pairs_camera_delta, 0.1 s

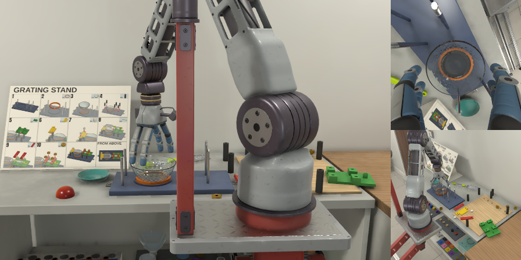R -127 71 1229, 1 97 22, -46 20 -87, 126, tips 19 -74 146, 18 74 147, -18 74 146, -18 -74 147. Base. Camera 1281, 0 -97 -22

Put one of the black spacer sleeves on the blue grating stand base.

position x=-1 y=-17 z=+0 rotation rx=+0.0 ry=+1.9 rz=+0.4 grip=-5 thumb thumb_x=+0 thumb_y=+7 thumb_z=+0 index index_x=+0 index_y=-7 index_z=+0 middle middle_x=+0 middle_y=-8 middle_z=+0 ring ring_x=+0 ring_y=+7 ring_z=+0
